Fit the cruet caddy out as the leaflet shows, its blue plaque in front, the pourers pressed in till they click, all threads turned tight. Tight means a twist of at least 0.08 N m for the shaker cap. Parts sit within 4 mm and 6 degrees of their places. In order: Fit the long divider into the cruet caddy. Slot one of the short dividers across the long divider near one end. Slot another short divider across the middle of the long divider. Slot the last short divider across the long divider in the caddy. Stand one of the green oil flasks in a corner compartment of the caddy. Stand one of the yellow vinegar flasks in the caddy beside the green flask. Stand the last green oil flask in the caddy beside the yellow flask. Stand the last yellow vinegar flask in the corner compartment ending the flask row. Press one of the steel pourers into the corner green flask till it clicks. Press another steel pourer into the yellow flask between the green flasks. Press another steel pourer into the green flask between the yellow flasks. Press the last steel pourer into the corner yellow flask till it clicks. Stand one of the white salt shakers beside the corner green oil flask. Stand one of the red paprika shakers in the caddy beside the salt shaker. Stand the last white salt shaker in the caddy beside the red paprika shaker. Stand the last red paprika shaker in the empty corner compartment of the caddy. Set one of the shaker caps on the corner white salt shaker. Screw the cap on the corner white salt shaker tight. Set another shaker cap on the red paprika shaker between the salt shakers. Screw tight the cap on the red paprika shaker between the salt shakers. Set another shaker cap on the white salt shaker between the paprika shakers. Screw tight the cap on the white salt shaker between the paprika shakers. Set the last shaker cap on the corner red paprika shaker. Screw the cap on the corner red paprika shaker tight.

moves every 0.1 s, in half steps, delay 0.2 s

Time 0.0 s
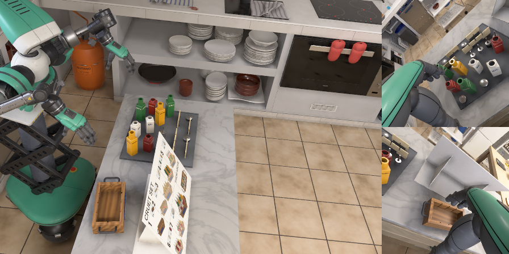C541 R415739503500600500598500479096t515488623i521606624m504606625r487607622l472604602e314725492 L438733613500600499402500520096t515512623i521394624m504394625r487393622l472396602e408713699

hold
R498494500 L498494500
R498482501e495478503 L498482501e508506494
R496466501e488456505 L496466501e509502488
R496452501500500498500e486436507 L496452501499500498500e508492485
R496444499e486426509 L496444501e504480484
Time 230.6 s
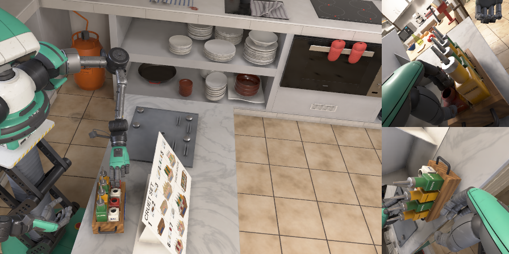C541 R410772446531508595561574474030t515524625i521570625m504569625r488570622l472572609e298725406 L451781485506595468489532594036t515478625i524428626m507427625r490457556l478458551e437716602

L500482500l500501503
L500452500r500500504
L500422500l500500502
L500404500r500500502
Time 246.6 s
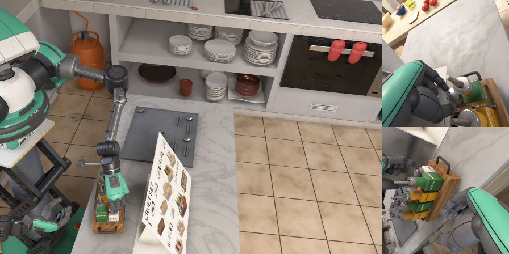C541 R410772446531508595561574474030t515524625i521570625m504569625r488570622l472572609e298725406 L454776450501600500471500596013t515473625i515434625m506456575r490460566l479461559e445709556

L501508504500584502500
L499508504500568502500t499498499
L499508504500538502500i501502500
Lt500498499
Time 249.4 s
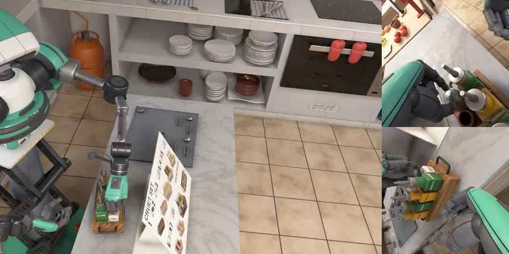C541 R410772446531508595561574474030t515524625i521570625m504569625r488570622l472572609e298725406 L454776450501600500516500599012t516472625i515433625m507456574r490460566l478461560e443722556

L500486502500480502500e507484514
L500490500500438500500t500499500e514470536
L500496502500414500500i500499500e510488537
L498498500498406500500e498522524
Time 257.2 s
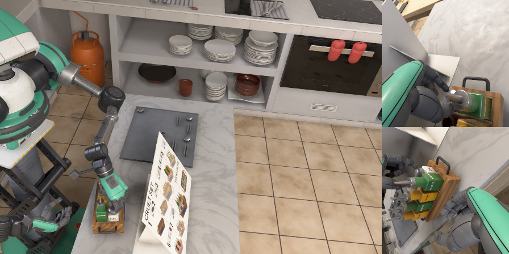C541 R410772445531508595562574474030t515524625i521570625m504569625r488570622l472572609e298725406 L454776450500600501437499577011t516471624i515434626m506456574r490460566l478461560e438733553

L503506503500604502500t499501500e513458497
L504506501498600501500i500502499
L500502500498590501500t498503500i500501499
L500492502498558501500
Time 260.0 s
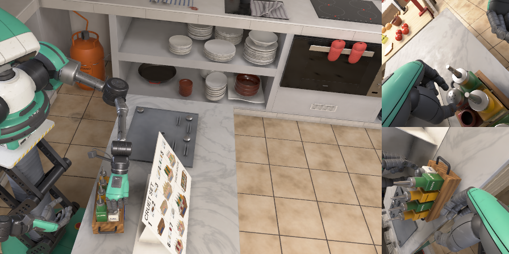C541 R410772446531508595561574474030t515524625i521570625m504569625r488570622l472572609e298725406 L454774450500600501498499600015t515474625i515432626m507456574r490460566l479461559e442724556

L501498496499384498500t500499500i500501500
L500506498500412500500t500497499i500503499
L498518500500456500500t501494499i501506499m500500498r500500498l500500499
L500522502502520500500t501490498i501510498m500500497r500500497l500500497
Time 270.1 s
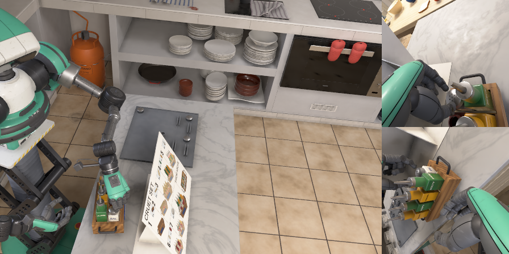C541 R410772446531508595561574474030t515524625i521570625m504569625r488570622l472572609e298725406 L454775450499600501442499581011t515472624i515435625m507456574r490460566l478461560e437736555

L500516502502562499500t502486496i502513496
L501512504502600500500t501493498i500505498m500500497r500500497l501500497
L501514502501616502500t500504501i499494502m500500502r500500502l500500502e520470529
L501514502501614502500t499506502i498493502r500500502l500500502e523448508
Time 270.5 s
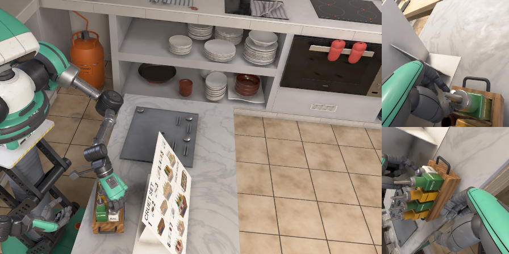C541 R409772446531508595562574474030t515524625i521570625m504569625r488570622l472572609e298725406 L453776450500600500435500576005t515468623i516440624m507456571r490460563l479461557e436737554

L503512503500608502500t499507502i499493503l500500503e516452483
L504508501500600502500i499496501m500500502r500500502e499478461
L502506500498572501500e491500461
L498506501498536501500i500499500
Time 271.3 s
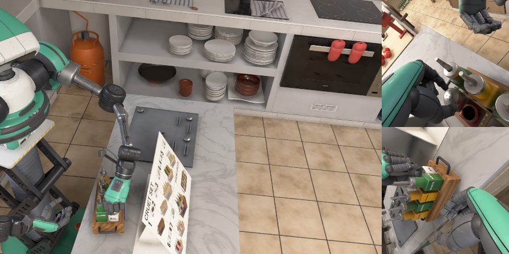C541 R410772446531508595561574474030t515524625i521570625m504569625r488570622l472572609e298725406 L454777450501600500536500593016t515475625i514431626m507456574r490460566l479461560e439729551

L500500500t500500499i501502499
L500490500
L502482500502484500500
L502484500502448500500t500499500i500502499
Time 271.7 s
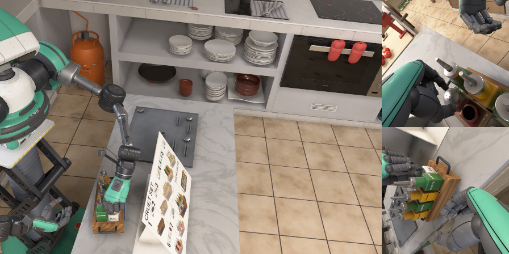C541 R410772446531508595561574474030t515524625i521570625m504569625r488570622l472572609e298725406 L454777450501600500536500593015t515474625i515431626m507456574r490460566l479461560e439729551

L500494500500414500500i499500500e506510543
L498498500498394500500e491544531
L498498500498386500500t500498500i500501500e480552507
L500498498500382498500t501496499i501503499r500500499
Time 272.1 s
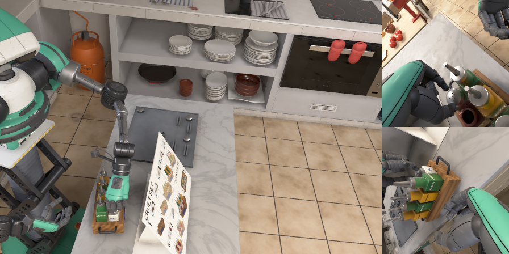C541 R410772446531508595561574474030t515524625i521570625m504569625r488570622l472572609e298725406 L454775450500600501507499600014t515474624i515434625m507456574r490460566l479461560e440728555

L500498498500384498500t500499500i500502500r500499500
L499508498500420498500t500497499i500503499m500500499r500500499
L500520500500462498500t501493499i501507499m500500497r500500498l500500498
L500528502t500501500i500499500m499500500r499500500l500501500
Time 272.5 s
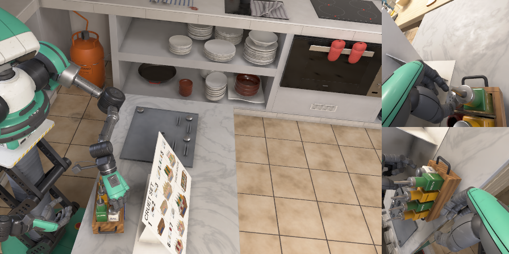C541 R410772446531508595561574474030t515524625i521570625m504569625r488570622l472572609e298725406 L454775450499600500434499576010t515471624i515435625m507456574r490460566l479461560e437736554

L500526502t500499500i500500501l501500500
L501528502t500503501i499496501m500500502r500500501l500500501
Lt501503501
Lt501498500i500503499m500500499r500500499l500500499
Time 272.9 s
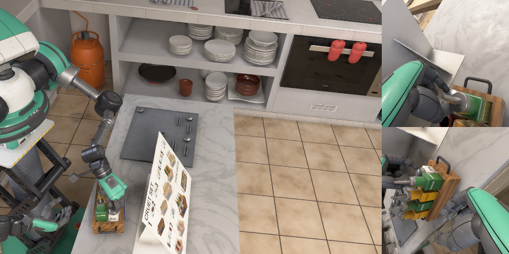C541 R409772446531508595562574474030t515524625i521570625m504569625r488570622l472572609e298725406 L453777450500600499423500564008t514470623i516437625m506456574r490460565l479461559e435738551

Lt501496500i501504499m500500497r500500497l501500497
Lt501495500i501505499
Lm500500497r500500497l501500497
Lt501495499m500500497r500500497
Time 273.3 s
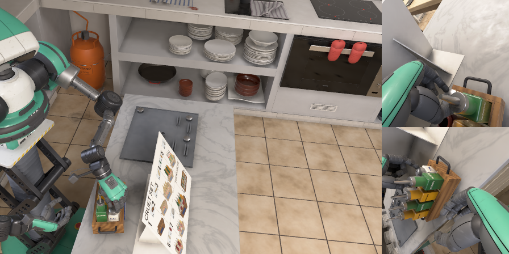C541 R409772446531508595562574474030t515524625i521570625m504569625r488570622l472572609e298725406 L453777450500600499423501564009t514471623i515437625m506456573r490460565l479461558e435738551

L504522501502508500500m500500497l500499498
L504522501502522500500m500500497r500499498l500499498
L503524503501534502500m500500497r500499498
L505524503501540502500m500500497r500499498l500499498
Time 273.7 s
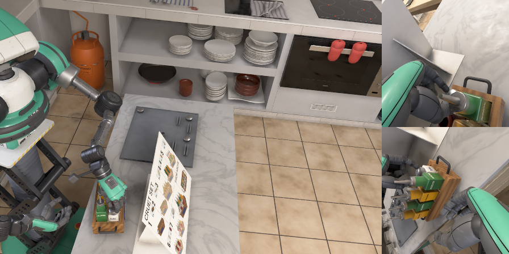C541 R409772446531508595562574474030t515524625i521570625m504569625r488570622l472572609e298725406 L453777450500600499424501565009t514471623i516437625m506456569r490460561l479461555e435738551

L505524503502540500500e509494523
L505526503502540500500r500499499
L505526503502542500500
L505526503501542502500
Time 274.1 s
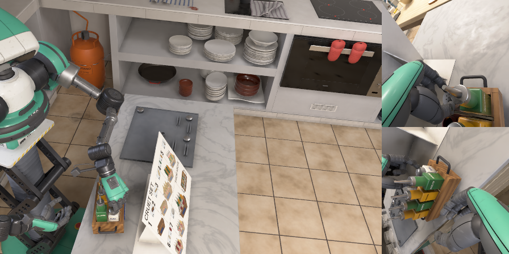C541 R409772446531508595562574474030t515524625i521570625m504569625r488570622l472572609e298725406 L454777450500600499442501582009t515471623i516437625m507456566r490459559l479459553e437737555

L505526503501542502500m500500501l500500501
L505526503501540502500r500500501
L505526503502540500500
L507526504502542500500
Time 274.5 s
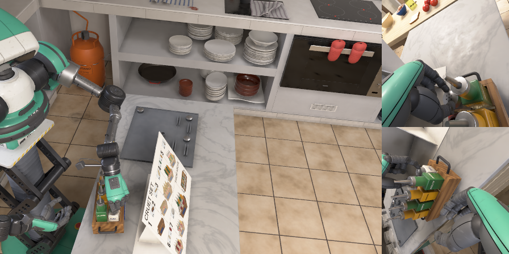C541 R409772446531508595562574474030t515524625i521570625m504569625r488570622l472572609e298725406 L454777450500600499467501594009t515471623i516437625m507456566r490458558l478459553e438735557

L506526501502542500500
L506526501501542502500
L505526503501542502500
L506526501502542500500m500500501
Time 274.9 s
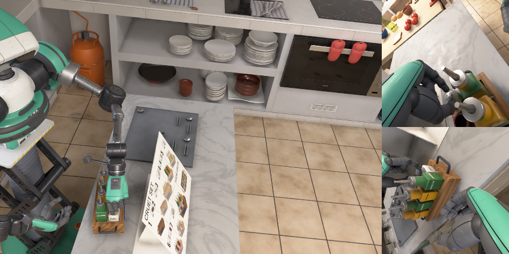C541 R409772446531508595562574474030t515524625i521570625m504569625r488570622l472572609e298725406 L454777450501600499494501600009t516471623i516437625m507456566r490458559l478459554e438734556

L506526501502542500500
L504526501502542500500
L503524503501534502500
L504524501501520502500
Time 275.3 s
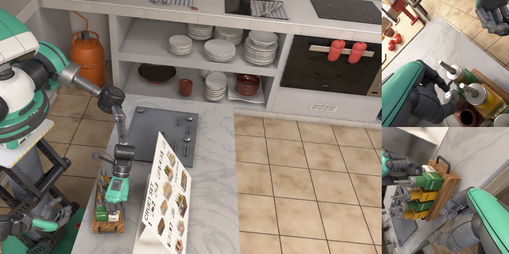C541 R409772446531508595562574474030t515524625i521570625m504569625r488570622l472572609e298725406 L454777450501600500522500598009t518471623i516437625m507456567r490458559l478459554e438733552

hold
hold
L501504502t497496500
L499484504502494500500t499499500i500502500
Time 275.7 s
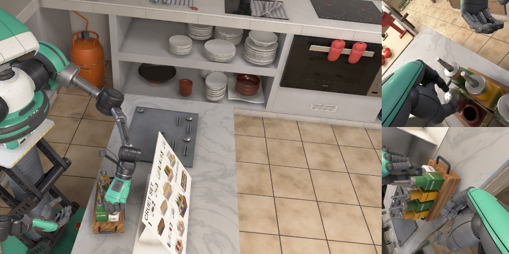C541 R409772446531508595562574474030t515524625i521570625m504569625r488570622l472572609e298725406 L454777449500600500536500593009t519470623i515436625m507456567r490458559l478459554e437732549

L501482502500460500500t500501500i500500499e512494536
L500488500500422498500i500499500e507508547
L498496501500400498500t500502500i500496500m500500502r500500502l500501502e495530538
L496496501498392500500t498502501i500497501m500499503r500501505l501502503
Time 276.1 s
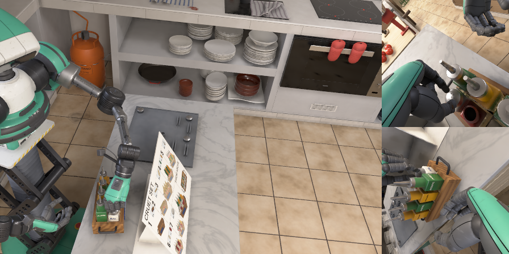C541 R410772445531508595561574474030t515524625i521570625m504569625r488570622l472572609e298725406 L454775450500600501527499596007t518469623i516438625m507456567r490458559l478459554e438732552

L498498500498386500500t497501501i500499501m500500507r500501506l501501505
L501498496500382498500t497495499i500506499m500501504r500501503
L501506496500404498500t498499500i499501500m499501503r500500502l500500503
L500516498500448498500t499501500
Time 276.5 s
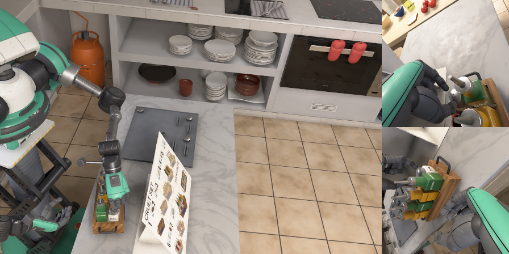C541 R410772446531508595561574474030t515524625i521570625m504569625r488570622l472572609e298725406 L454775450499600500457499590012t517472624i516434625m507456571r490460564l479461557e437737556

L500526502m500500501
L500526502
L499524504t500501501i500499500
L501522502
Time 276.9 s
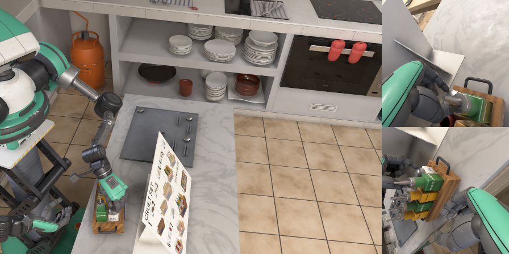C541 R410772445531508595561574474030t515524625i521570625m504569625r488570622l472572609e298725406 L454777449500600500423500564010t515471624i515435625m506457574r490460566l479461560e434739551

Lt500502501i500501500
Lt501498500i501506499m500500499r500500499l500500499
Lt501495499i501507498m500500497r500500497l500500497
Ll501500497
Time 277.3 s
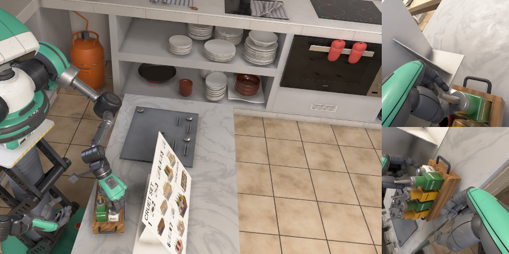C541 R409772446531508595562574474030t515524625i521570625m504569625r488570622l472572609e298725406 L453777450500600500423500564010t514471624i515434625m507457574r490460566l479461560e434740551

Lm500500497r500500497
Li501506499m500500497r500500497l501499498
L504522501502514500500m500500497l500500498
L504522501502530500500m500500497r499499498l500500498
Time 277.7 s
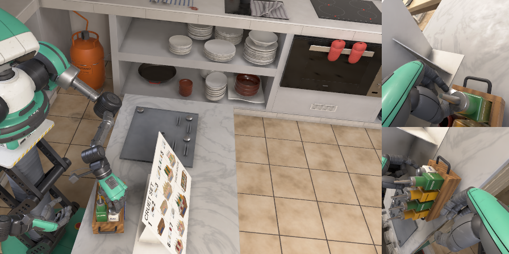C541 R409772446531508595562574474030t515524625i521570625m504569625r488570622l472572609e298725406 L454777450500600500423500564009t515471623i515436625m507456571r491460562l479461557e434740551

L503524503502540500500l500499499
L503526503501542502500l500499499
L503526503501542502500
L503528503501540502500
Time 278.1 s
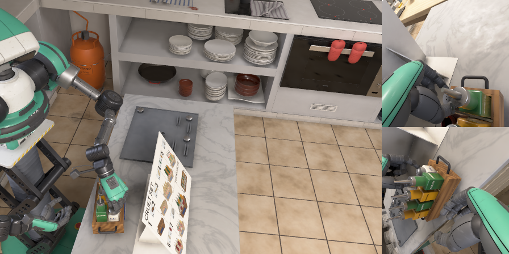C541 R409772446531508595562574474030t515524625i521570625m504569625r488570622l472572609e298725406 L454777450501600500437501578009t517471623i515436625m507456567r490459560l479460554e435739553

L503528503502530500500m500500499r500499499
L503528503502522500500
L503528503502516500500
L503502497500496500500
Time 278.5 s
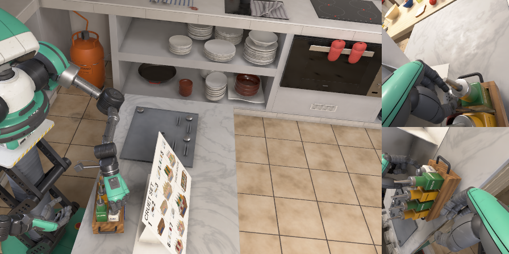C541 R409772446531508595562574474030t515524625i521570625m504569625r488570622l472572609e298725406 L454777450500600499456501590009t519471623i515436625m507456567r490458559l479460554e436738556

hold
L503504497
Lt499494499i500502500
Lt500494499
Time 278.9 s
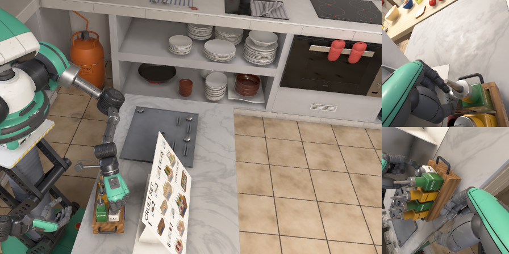C541 R410772446531508595561574474030t515524625i521570625m504569625r488570622l472572609e298725406 L454777449500600499456501590009t517472624i516439624m507456566r490458559l479460554e437738556

L502506500t500496499
L502498500t500499500i500501500
L502490500t500501500i500500499
L502484500t500502500i500499499
L500482500t500503500i500497500
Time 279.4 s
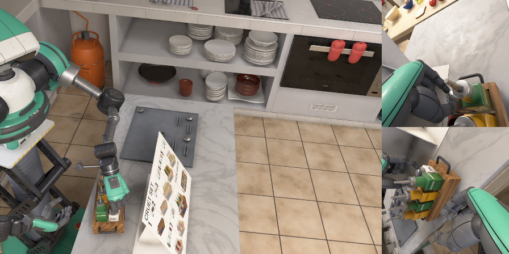C541 R410772446531508595561574474030t515524625i521570625m504569625r488570622l472572609e298725406 L454777449501600499456501590009t518471624i516438625m507456566r490458559l479460554e437738556

L500488500t499502500i500495501m500500502r500501503l500500502
L500494500t498501500i499495501r500501505l500500503
Lt498501500
Lm499500502r500501503
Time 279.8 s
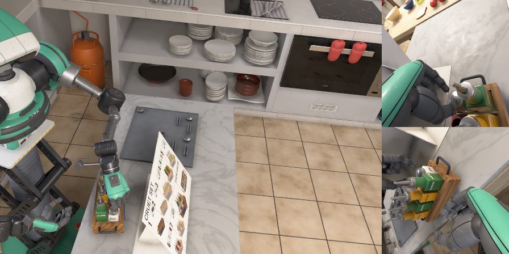C541 R410772446531508595561574474030t515524625i521570625m504569625r488570622l472572609e298725406 L454774449501600499456501590012t517474624i516436625m507456567r490458560l479460554e437737556

Lt499500500m499500506r500501503l501501503
L500486502500506500500t499498500i500502500
L499468504502512500500t500492499i501507499m500500502r500499500l500501501
L499478504502514500500t500499500i500502500m500500501r500499500l500500501
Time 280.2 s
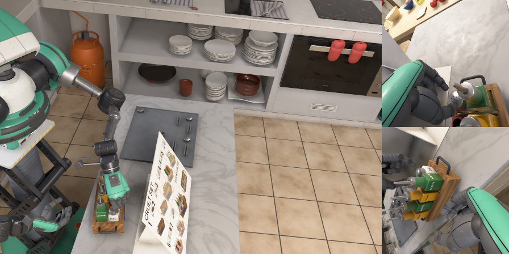C541 R410772446531508595561574474030t515524625i521570625m504569625r488570622l472572609e298725406 L454774449500600499456501590015t515475624i515432625m506457570r490460565l479460558e437737556

L499518504502512500500t501493499i501507499m500500499r500500499l500500499
L500540502501508502500t500502501i500498501m500500501r500500501l500500501
L500526500
L500506500500502500500
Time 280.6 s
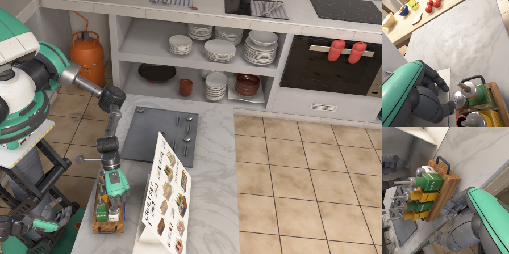C541 R410772446531508595561574474030t515524625i521570625m504569625r488570622l472572609e298725406 L454771450500600500464500593008t515470624i516437625m506457573r490459566l479461559e438735556

hold
L498508501
L498518500
L500520500500494500500
